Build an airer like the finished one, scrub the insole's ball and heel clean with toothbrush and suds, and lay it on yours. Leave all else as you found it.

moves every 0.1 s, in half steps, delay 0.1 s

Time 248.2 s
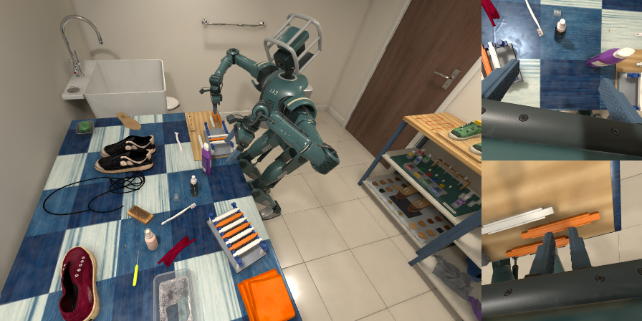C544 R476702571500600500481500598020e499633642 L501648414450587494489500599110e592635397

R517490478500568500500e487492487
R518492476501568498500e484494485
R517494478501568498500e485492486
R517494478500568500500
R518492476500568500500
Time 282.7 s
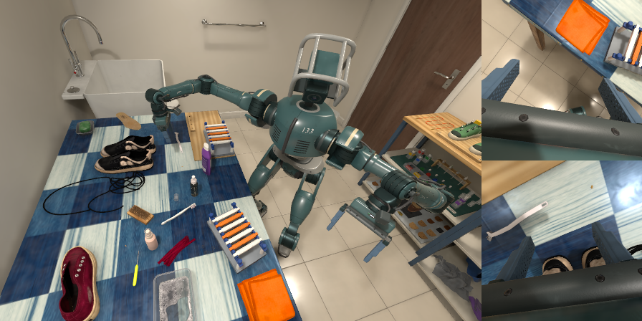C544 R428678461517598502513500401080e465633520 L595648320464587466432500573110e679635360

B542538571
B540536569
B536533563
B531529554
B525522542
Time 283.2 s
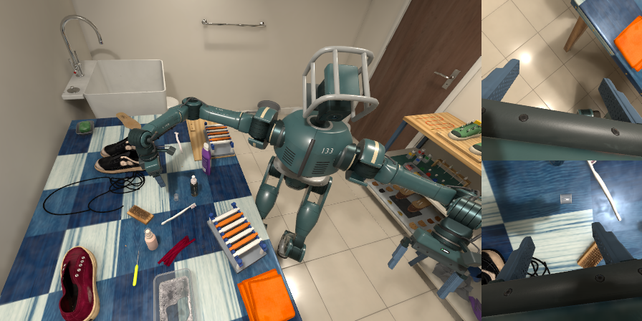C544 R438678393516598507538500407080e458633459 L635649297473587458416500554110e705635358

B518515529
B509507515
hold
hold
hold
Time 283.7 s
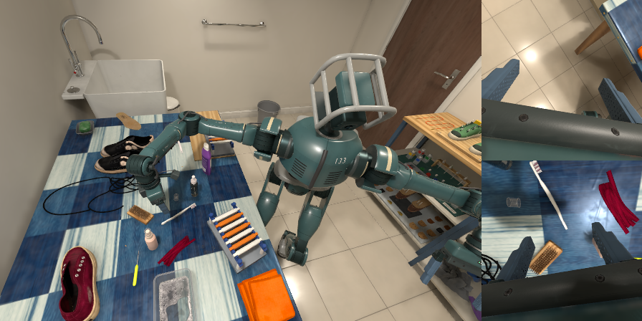C544 R446678369515598508546500411080e460633436 L651649292477587456411500546110e715635358

hold
hold
hold
R499538502504512486460
R499574502509524475460
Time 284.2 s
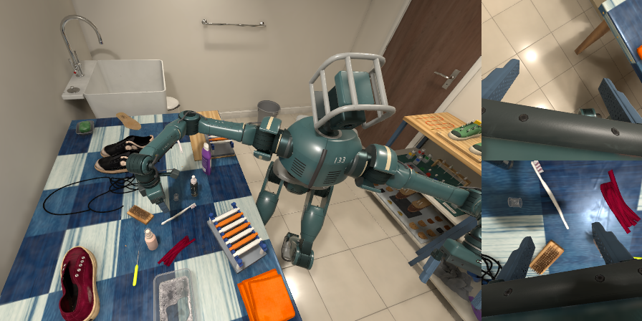C544 R445678369516598508546500411080e460633437 L650648292477587456411500546110e715635359

R496594502512530467460
R497588501511530469466
R497582501510528470500
R497574501509524475500
R497566501505514484500
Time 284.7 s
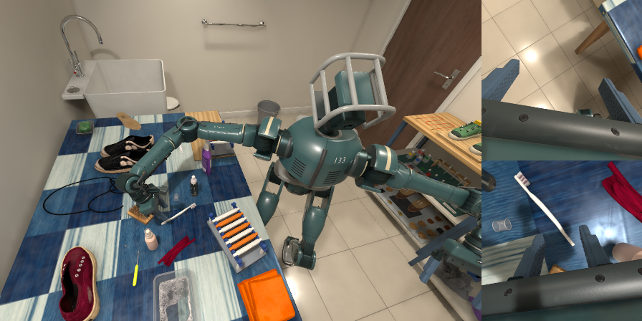C544 R445699369543590509523499403043e459637429 L650648292477587456411500546110e715635358

R497556501
R500532500
R500512500499500502500
hold
hold
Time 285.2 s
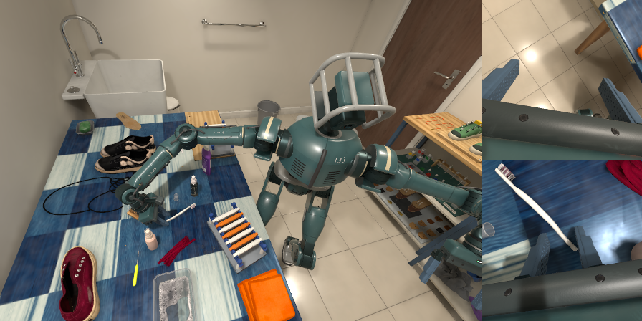C544 R445711369550586509517500401036e460641423 L650648292477587456411500546110e715635358

hold
hold
R500502500
R500506500
R500508500
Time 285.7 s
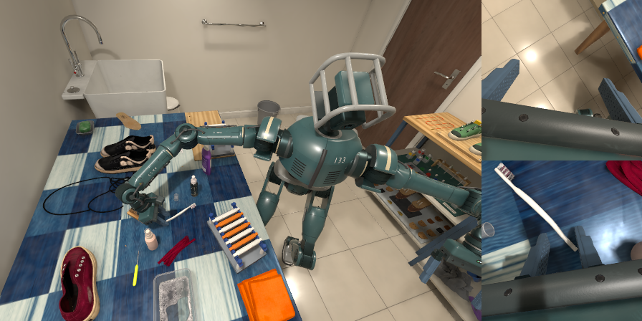C544 R445711369549587508517500401036e460641424 L650648292477587456411500546110e715635358

R500510500
R500510500
R500510500
R500500500
hold
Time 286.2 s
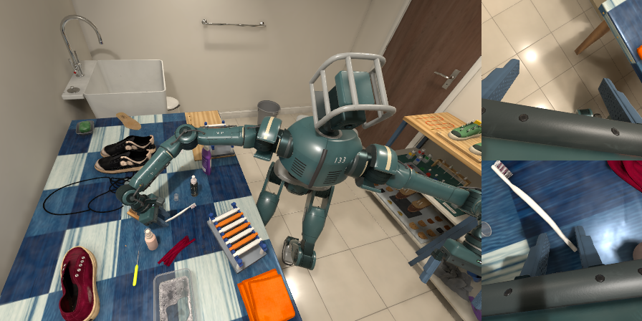C544 R445712369549587508517500401036e460641423 L650648292477587456411500546110e715635358

hold
hold
hold
hold
R499500502
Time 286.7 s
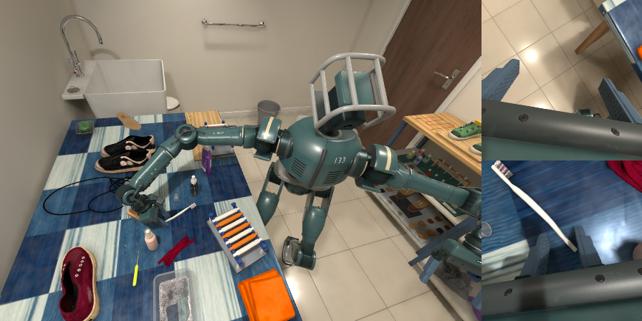C544 R445712369549587508517500401036e460641423 L650648292477587456411500546110e715635358

R499500502500500500464
hold
hold
hold
hold
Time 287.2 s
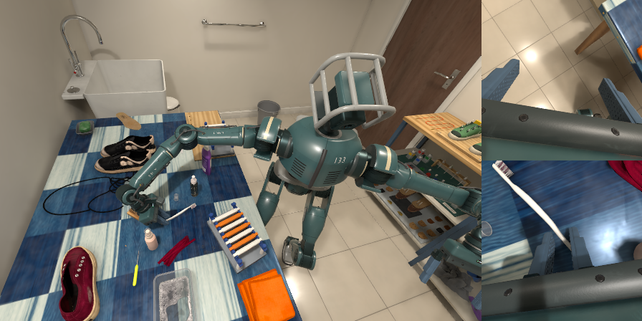C544 R445712369549587508517500401018e460641423 L650648292477587456411500546110e715635358

hold
hold
hold
hold
hold
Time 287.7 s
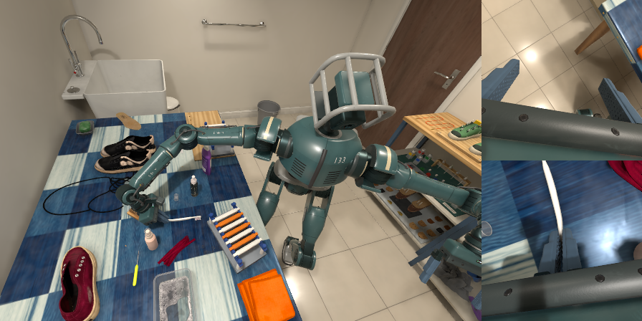C544 R445712369549587508517500401005e460641423 L650648292477587456411500546110e715635358

R500476500
R500450500
R501422498
R503406499
R501398498
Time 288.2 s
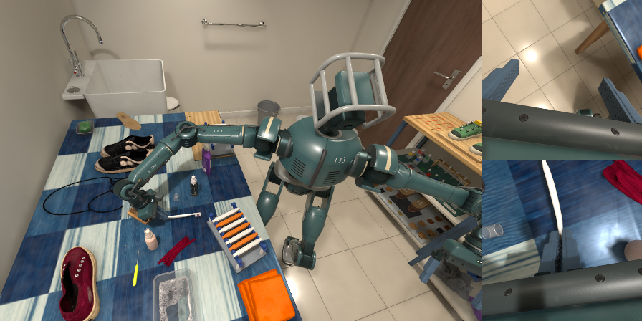C544 R445703369549587508517500401005e460639426 L650648292477587456411500546110e715635358

R501398498
R503398495
R507400490498498499500
R509408482491486499500
R510420473479472499500
